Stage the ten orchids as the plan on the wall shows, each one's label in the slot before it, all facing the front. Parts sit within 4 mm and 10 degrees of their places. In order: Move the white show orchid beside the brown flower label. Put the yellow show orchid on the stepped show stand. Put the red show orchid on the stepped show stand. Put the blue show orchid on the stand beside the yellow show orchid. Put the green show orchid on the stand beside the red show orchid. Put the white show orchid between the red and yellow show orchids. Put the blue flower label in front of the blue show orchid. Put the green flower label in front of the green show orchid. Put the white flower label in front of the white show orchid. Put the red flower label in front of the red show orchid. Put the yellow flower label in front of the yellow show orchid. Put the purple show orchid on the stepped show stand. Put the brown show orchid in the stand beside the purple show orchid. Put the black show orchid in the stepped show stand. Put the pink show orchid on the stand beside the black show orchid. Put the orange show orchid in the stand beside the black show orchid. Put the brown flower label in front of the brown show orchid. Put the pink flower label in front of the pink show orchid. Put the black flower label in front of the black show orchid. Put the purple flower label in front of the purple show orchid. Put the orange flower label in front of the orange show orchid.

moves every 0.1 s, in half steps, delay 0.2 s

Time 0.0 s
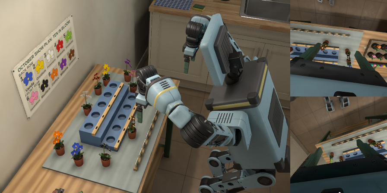C542 R562737577501600501460501408110e599708639 L504745497501600500460500408110e550707437

hold
R500496500e493504502 L500496500
R500486500e480512501 L501486499e507480501
R501474499e473508499 L501472499e511464503
R503462500e476496496 L501460501501500501500e513452504
R503450500501500501500e480486492 L501448501e513446507
R501444501e486478489 L501444499e513446507
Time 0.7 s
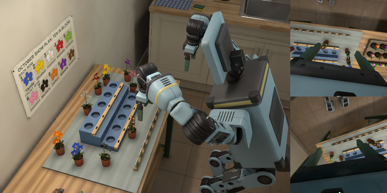C542 R562730577500600501460501408110e594709639 L505737497500600501460501408110e552700438

R501450499e494470492 L501450499e511448505
R501454499e505460494 L501452499499500501500e510450504
R500460500e508458497 L501458499e509452503
R503458500e508458497 L501458499e510452501
R501458499501500501500e510458495 L500458500501500501500e511450503
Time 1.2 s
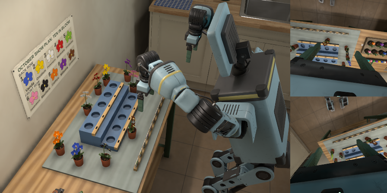C542 R562718576500600501460501408110e593699636 L505725497499600500460500408110e555686439

R500458500e513458495 L501458501e511450503
R500460500e513460495 L503458500e510450504
R503456500e514458494 L501456499e511448505
R501458499e514458494 L500458500e511450505
R500460500e515460492 L500460500e512450508
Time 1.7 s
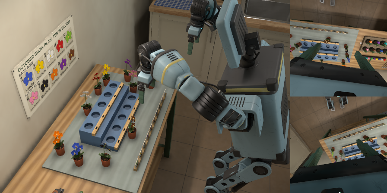C542 R563704576499600502460501408110e596687635 L506711496499600501460500408110e558672440

R499466501e517464491 L499466501e510454510
R496472502e517470491 L496474502e507458513
R494482503499500499500e520474491 L494484500499500499500e505464513
R492496503497500497500e513488495 L493498502498500496500e497482511
R492506503 L494508503
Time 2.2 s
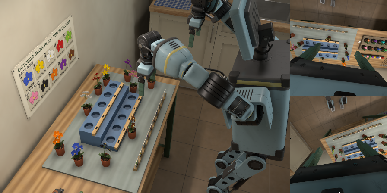C542 R562696576499600501461501408110e601678632 L505704497500600500460500408110e561660443

hold
hold
R506490497501500501500
hold
hold
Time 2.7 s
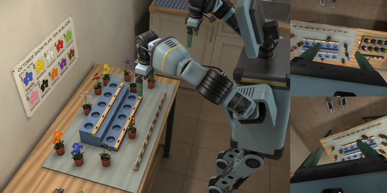C542 R561698577501600501461501408110e601678632 L504705497501600500460500408110e560660444

R499500499497502500500
R500500494494504500500
R503502489492504500500
R502504483487506499500
R501506479483508498500e502508510
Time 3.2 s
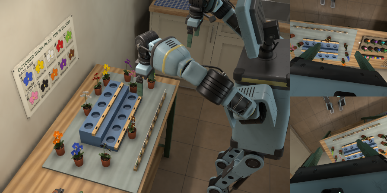C542 R561698575501600497459497409110e601679633 L504705497501600500460500408110e560660444

R499506475479510499500e505506513
R501504470474514498500e505510515
R503502467472516495500e502516516
R503500465469518492500e502520518
R503498459467520491500e503522520
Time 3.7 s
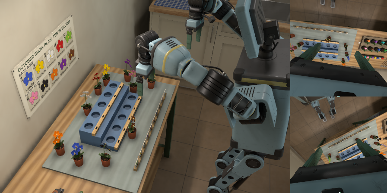C542 R562700568502597476448480417110e602682636 L504705497501600500460501408110e560660444

R504492457463522490500e505520521
R504486457459524486500e508522524
R504480457456526480500e508526524
R504472457454528476500e508528524
R502466460452530472500e509530525
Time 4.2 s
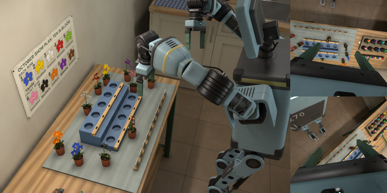C542 R563697555505579439426462445110e603688642 L505705497501600500460501408110e560660444

R500460465450532469500e511534527
R498450470448532465500e513532526
R495446479446532458500e515534528
R488442489443532452500e515536528
R482436499443532449500
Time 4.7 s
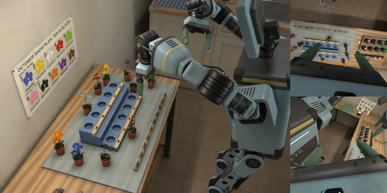C542 R563686548503545411405473483110e606696649 L504705497501600500460501408110e560660444

R475434509442532445500
R469436521440530441500
R463440536439528440500
R456446549437526435500
R449456559436524434500
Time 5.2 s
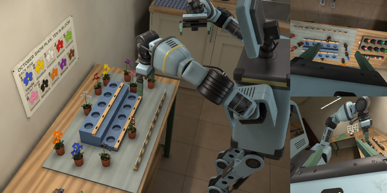C542 R554667553482491402407534514110e611706656 L504705497501600500460501408110e560660444

R444466571436522434500
R442480582434522433500
R440496589434522433500
R440512595433522434500
R443528601433522437500
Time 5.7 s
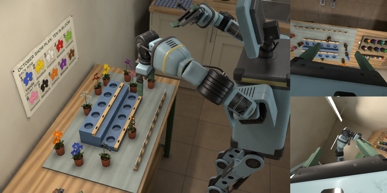C542 R538662574445461426449586492110e619715662 L504705497501600500460501408110e560660444

R448544602435522438500
R453556602433522440500e532524516
R463570600433524443500e533522515
R473584598436524445500e534522513
R483590594439526448500e533520512
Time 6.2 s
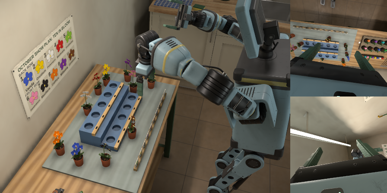C542 R526677601411469466494581442110e628723667 L504705497501600500460501408110e560660444

R491598588442528451500e531518510
R502602582445530453500
R514604576448530456500
R523604569452532458500
R530600561456532462500e527508506
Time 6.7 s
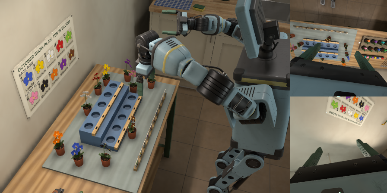C542 R526705624400504500502541409110e637729669 L504705497501600500460501408110e560660444

R537596554459532464500e527504506
R542592548464530466500
R546584541469530468500
R546576535474530472500
R546566530477528475500
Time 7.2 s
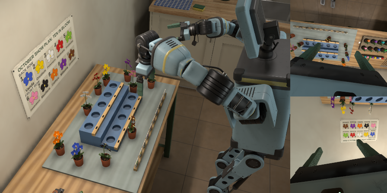C542 R538729637410539521482511402110e644731671 L504705497501600500460501408110e560660444

R547560526481524476500
R545550523484522479500
R540544519487520482500
R536536515488518486500
R530528512490516488500
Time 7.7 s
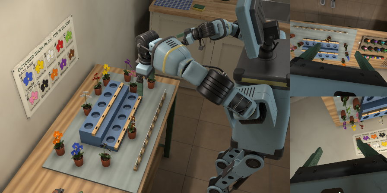C542 R550744644426559532462501408110e649732672 L504705497501600500460501408110e560660444

R524520509493512490500
R517516505496508493500
R509510503498504496500
hold
R500500500
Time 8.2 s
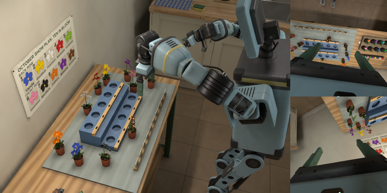C542 R554748645432565534454500411110e651733672 L504705497501600500460501408110e560660444

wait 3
L497500494499500501500
L495502485499498504500
L495504473500496506500
L493506461500494508500
L492508451499494510500e520504464
